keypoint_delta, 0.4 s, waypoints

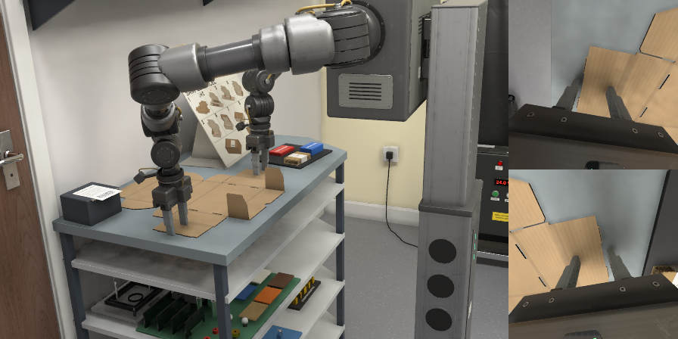R -10 613 1818, -3 100 -6, 46 7 88, 50. L -231 613 1396, 3 100 6, 46 -7 89, 50. Base. Camera 628, -2 32 95, 100 5 0

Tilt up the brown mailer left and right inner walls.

R495500489500500501500500501 L506500510499501500499501500 B500500500
